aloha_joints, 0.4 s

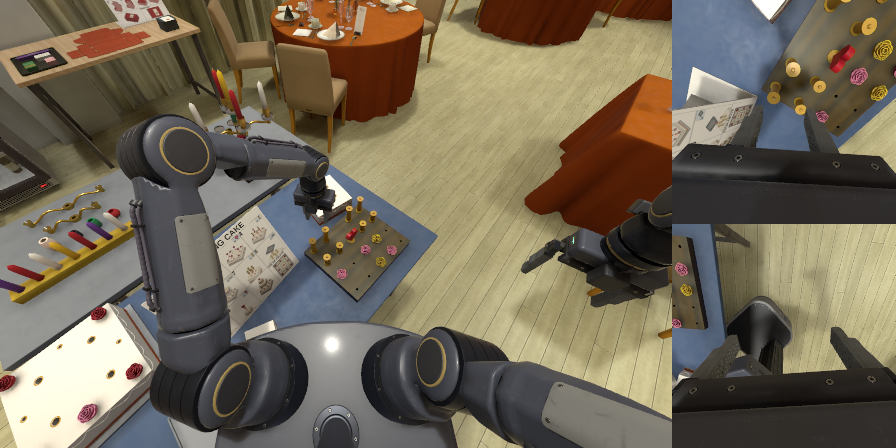R joints 13 -22 -22 114 -25 75 4, 199 -438 381, 0 0 -100, -57 -82 0, 110. L joints -14 50 10 89 -33 54 27, 496 46 198, 0 0 -100, -27 -96 0, 49. Torso joints 580. Base. Head -2 56. Camera 43 -3 830, 56 -1 -83, -3 -100 0
[-0.240, 0.868, 0.166, 1.554, -0.571, 0.942, 0.476, 0.45, 0.229, -0.381, -0.391, 1.994, -0.443, 1.314, 0.071, 1.00, 0.580, 0.000, 0.000, 0.000, -0.026, 0.977]

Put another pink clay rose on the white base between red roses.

[-0.376, 1.135, 0.226, 1.359, -0.649, 0.943, 0.409, 0.45, 0.229, -0.382, -0.391, 1.992, -0.442, 1.317, 0.070, 1.00, 0.579, 0.000, 0.000, 0.000, -0.026, 0.977]
